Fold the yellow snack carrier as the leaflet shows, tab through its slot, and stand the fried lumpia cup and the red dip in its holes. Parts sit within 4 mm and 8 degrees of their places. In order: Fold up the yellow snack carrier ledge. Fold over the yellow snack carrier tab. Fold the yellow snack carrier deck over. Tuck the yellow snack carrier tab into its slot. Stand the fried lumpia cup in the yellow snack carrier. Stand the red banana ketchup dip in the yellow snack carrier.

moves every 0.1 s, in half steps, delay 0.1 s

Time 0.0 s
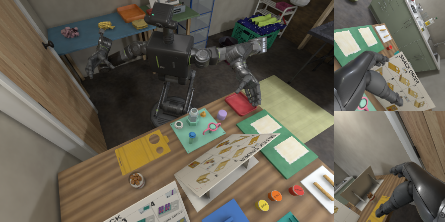C554 R409621408554527420420486441096t515488623i521606624m504606625r487607622l472604602e369676492 L584625359465523409413457523096t515512623i521394624m504394625r487393622l472396602e630627460

hold
R500494500 L500494500
R501484502e500480513 L501484502e501480506
R499472503e500464524 L499472503e502462508
R500460504498500501500e504454527 L500460504498500501500e503450507
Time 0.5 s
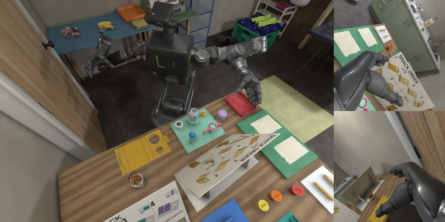C554 R409619408554527420420486441096t515488623i521606624m504606625r487607622l472604602e368674493 L585623359465522409413457523096t515512623i521394624m504394625r487393622l472396602e630626461

R499454503e502446523 L499454503e505450502
R501444502e499434522 L500444500e505450496
R500444500e498432521 L499444498e506450493
R499452498e501442517 L499450498e505452496
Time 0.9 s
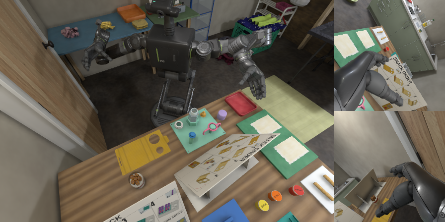C554 R409608409554527420421485441096t515488623i521606624m504606625r487607622l472604602e368662498 L585612360465522409413457524096t515512623i521394624m504394625r487393622l472396602e631615461

R498458496e502450514 L499458498e505456496
R498458496e504452514 L499458498e505460496
R497458499e504450514 L499456498e505456496
R499458498e504450514 L498456496e504456494
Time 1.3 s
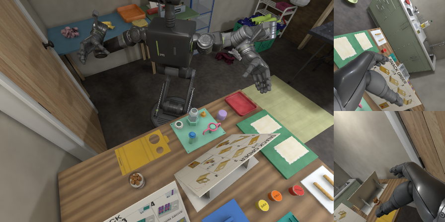C554 R409599408554527420420485441096t515488623i521606624m504606625r487607622l472604602e369650501 L585603360465522409413457524096t515512623i521394624m504394625r487393622l472396602e632606460

R498458496e503450512 L498458496e504456494
R498454496e501446511 L498456496e502456495
R498458496e502450510 L498458496e503458497
R498460496e502452510 L497458499e502458495
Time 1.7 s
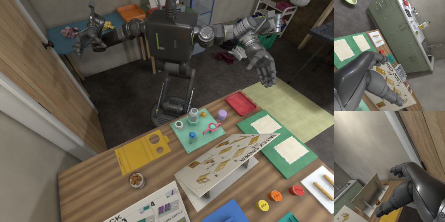C554 R409589408554527420420485441096t515488623i521606624m504606625r487607622l472604602e369639504 L585593359465522409413457523096t515512623i521394624m504394625r487393622l472396602e633596459

R497458497e502450510 L497456499e503456497
R497456497e500446509 L498456496e500454496
R498460496e500450509 L498460496e501456497
R498462496e500452509 L498462496502500499500e501458497
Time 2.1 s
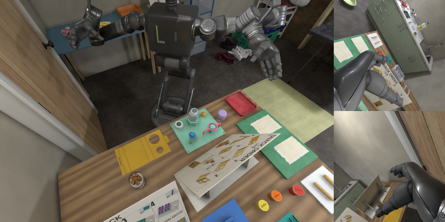C554 R409580408554527420420485441096t515488623i521606624m504606625r487607622l472604602e370629506 L585585359465522409413457523096t515512623i521394624m504394625r487393622l472396602e633587458

R498464496502500499500e500454509 L498462496e500456500
R498470496e501460513 L498470496e501456502
R499482498e502470514 L498480496e501462506
Re501484511 Le500478504
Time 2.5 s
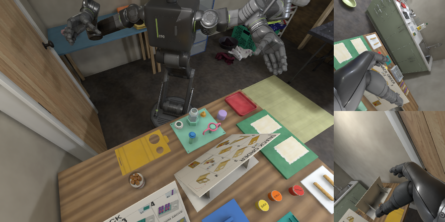C554 R409574408554527420420486441096t515488623i521606624m504606625r487607622l472604602e370619508 L585578359465523409413457523096t515512623i521394624m504394625r487393622l472396602e633578458

hold
hold
hold
L499498498
Rt501500500i500501500
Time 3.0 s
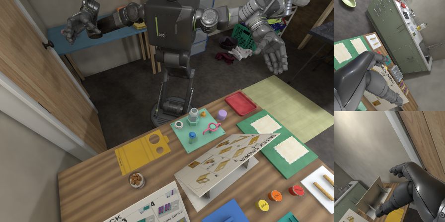C554 R409574408554527420420486441096t515488623i521606624m504606625r487607622l472604602e370617509 L585578359465523409413457523096t515512623i521394624m504394625r487393622l472396602e633576458

Rt520512503i501507497m500504500r500501500
Rt550542495i502517492m500514497r499509497l499502499
Rt557571477i504531479m500534488r498516493l495508495
Rt531586458i504529478m500533485r496529483l491514489
Rt492575457m501526483l491514487
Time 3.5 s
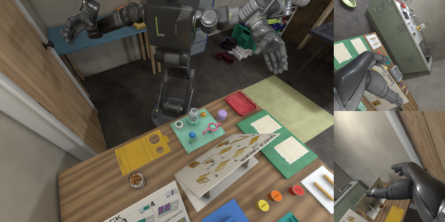C554 R409574408554527420420486441081t566528618i523623616m504625622r486616618l470607601e370617509 L585578359465523409413457523096t515512623i521394624m504394625r487393622l472396602e633576458

Rt479545472i502509491m501514488r497518485
Rt484519489i501504496l497504495
Rt496500501i497490509m499493506r499502497
Rt497485510i491459524m499454522r501477515l500492506
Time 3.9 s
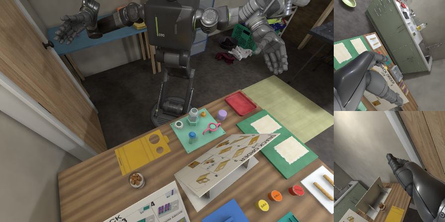C554 R409574408554527420420486441029t560602575i526639602m505652604r483643600l462619590e370617509 L585577359465523409413457523096t515512623i521394624m504394625r487393622l472396602e633576458

Rt489471513i491429524m500409505r504425516l506455515
Rt476461507i496430511m502409465r507405479l514426492
Rt469459496i500452499m502446450r506431451l514436463
Rt476471493i501478496l517473459
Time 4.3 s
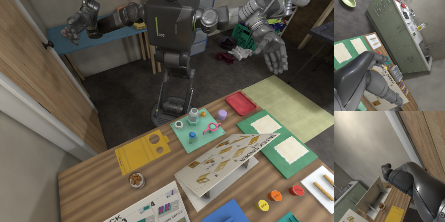C554 R409574408554527420420486441000t546575588i516571629m504559608r487565612l461565604e370617509 L585577359465523409413457523096t515512623i521394624m504394625r487393622l472396602e633576458

Rt488485495i500492498l505496477
Rt496496498i500495499m500499497r500500494
Rt497497499i500499500l500500496
Rt498498499i500498500r500500498 Li499500500m500508500r500503501
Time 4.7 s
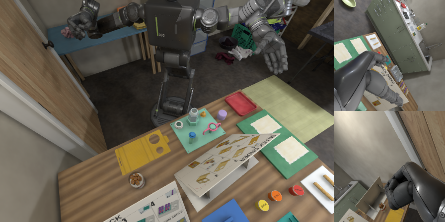C554 R409574408554527420420486441000t524546581i517550625m506544575r490540568l478538562e370617509 L585577359465523409413457523096t515512623i521394624m504394625r487393622l472396602e633576458

Rt498499499 Li497500500m500530494r500525500l501510505
Li495500500m501552474r501555484l504540505
Li495500500m502549454r502557458l507562483
Ri500499500 Lm502528459r502535448l506550456
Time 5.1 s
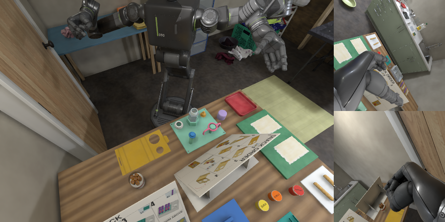C554 R409574408554527420420486441000t521544580i517548624m506543575r490540567l478538560e370617509 L585577359465523409413457523085t515512623i518395624m504429616r488425620l473412609e633576458

Ri500500501 Lm501508477r501511464l503521457
Lr501501485l500501478
Ll500499495
Ll501500498
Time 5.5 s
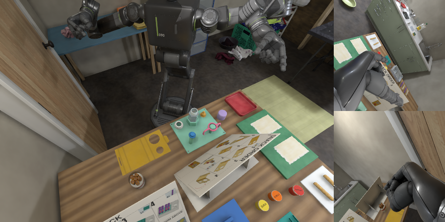C554 R409574408554527420420486441000t521544580i517547624m506543575r490540567l478538560e370617509 L585577359465523409413457523071t515512623i515395624m506456575r490460567l479461564e633576458

Ll501500498
hold
Ll500500498
R506502495501496493500
R522508490501488482500e502510495
R537514485501480469500e506518493
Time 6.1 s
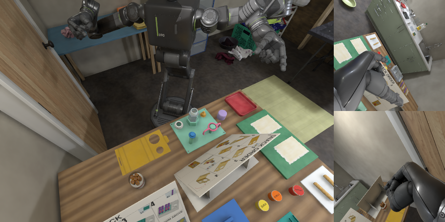C554 R410574407557525422421489439000t521544580i517547624m506543575r490540567l478538560e370618509 L585577359465523409413457523072t515512623i515395624m506456575r490460566l479461560e633576458

R552516485502472455500e508526490
R564516486503466439500e512536483
R571512487505460425500e516544482
R573504491508456411500e521548479
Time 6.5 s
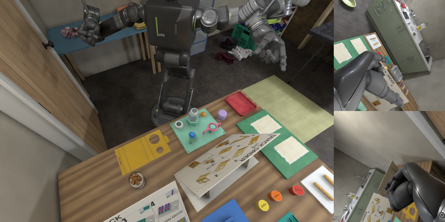C554 R423576405577501436437517424000t521544580i517547624m506543575r490540567l478538560e372623506 L585578359465523409413457523072t515512623i515395624m506456575r490460566l479461560e633575458

R568496495511452398500e526554479
R557492496516452385500e532560479
R539486493523450373500e538562478
R516488486528450364500e544564480
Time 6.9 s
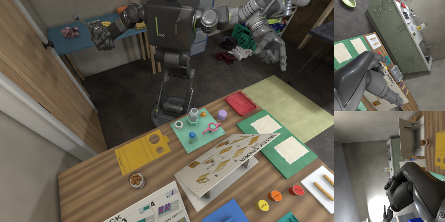C554 R437573405573444461495552415000t521544580i517547624m506543575r490540567l478538560e377634502 L585577359465523409413457523072t515512623i515395624m506456575r490460566l479461560e633576458

R493500475533450355500e550566479
R474520461539454350500e557568481
R462548449544456350500
R460580441547458347500e569564486
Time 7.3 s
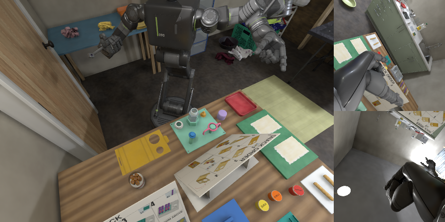C554 R432573399501411455573531439000t521544580i517547624m506543575r490540567l478538560e387647497 L585578359465523409413457523072t515512623i515395624m506456575r490460566l479461560e633575458

R470614435552464349500e568558491
R487642433554470354500e571552492
R513664441557474360500e572548494
R539674456557480370500e569542497
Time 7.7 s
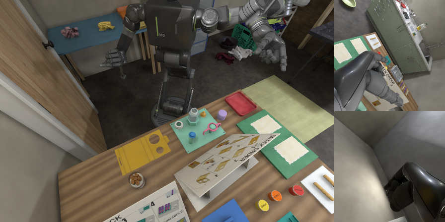C554 R425601384444470423580457459000t521544580i517547624m506543575r490540567l478538560e402660495 L585578359465523409413457523072t515512623i515395624m506456575r490460566l479461560e633575458

R565676473557484379500e567536498
R581664489557488393500e564530500
R593648506556492406500e559524499
R593624517552494421500e552518498
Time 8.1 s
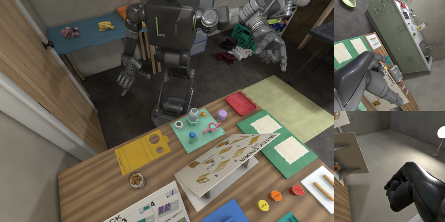C554 R440640379461547421533427440000t521544580i517547624m506543575r490540567l478538560e417668495 L585578359465523409413457523072t515512623i515395624m506456575r490460566l479461560e633576458

R590602525546496433500e546514499
R578576526538498449500e537510499
R562556525529498463500e528508498
R544538519521498475500e520506500
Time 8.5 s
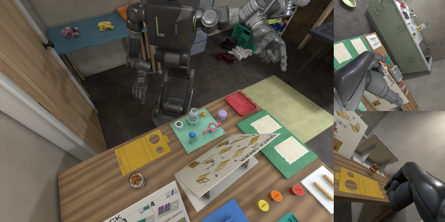C554 R460662385492580441504441419000t521544580i517547624m506543575r490540567l478538560e426672495 L585578359465523409413457523072t515512623i515395624m506456575r490460566l479461560e633575458

R522518510512498488500
R505504502505500496500
hold
hold
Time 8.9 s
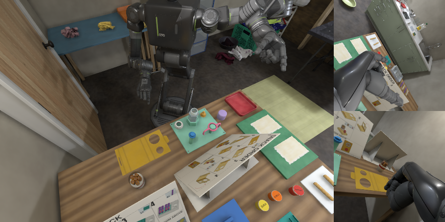C554 R465666387499585447499447415000t521544580i517547624m506543575r490540567l478538560e429672495 L585578359465523409413457523072t515512623i515395624m506456575r490460566l479461560e633576458

hold
hold
hold
R495498498
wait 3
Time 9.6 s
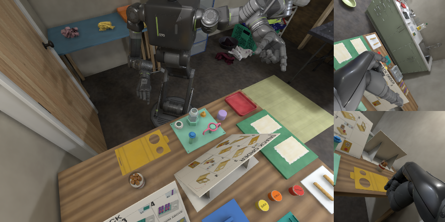C554 R465665387499585447499447415000t521544580i517547624m506543575r490540567l478538560e429672495 L585578359465523409413457523072t515512623i515395624m506456575r490460566l479461560e633576458

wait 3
L495500498
L490504498501502502500
L480512496505506506500
L466522493508512514500
L452534491513516518500e500508485
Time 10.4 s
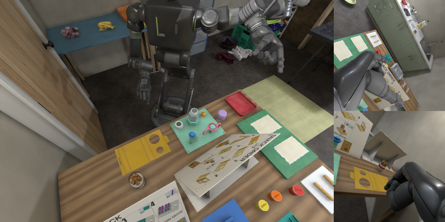C554 R465665387499585447499447415000t521544580i517547624m506543575r490540567l478538560e429672495 L582580359461523411415453525072t515512623i515395624m506456575r490460566l479461560e633576458

L439542492515520524500e498508481
L426548496520524530500e498514477
L412552500524528538500e496518471
L400552508527530545500e497524470
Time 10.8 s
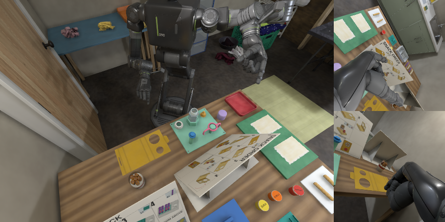C554 R465665387499585447499447415000t521544580i517547624m506543575r490540567l478538560e429672495 L568589358444525421430434529072t515512623i515395624m506456575r490460566l479461560e633579453

L390548515530530552500e497524469
L383542523533530558500
L380534531536528565500
L383518533539526570500
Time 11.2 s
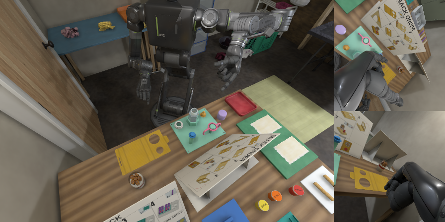C554 R465665387499585447499447415000t521544580i517547624m506543575r490540567l478538560e429672495 L545599363421513440468408522072t515512623i515395624m506456575r490460566l479461560e632585445

L386504534546524576500
L394490533550518581500
L409478526553512582500
L423472513558506583500
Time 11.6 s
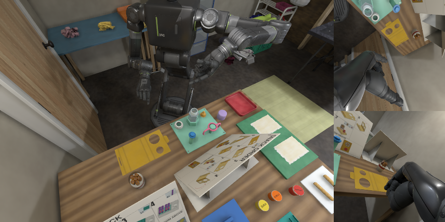C554 R465665387499585447499447415000t521544580i517547624m506543575r490540567l478538560e429672495 L522598371414484452524403490072t515512623i515395624m506456575r490460566l479461560e629594437

L440468499562500584500
L455472483569494583500
L472482467573488579500
L483500453577484573500
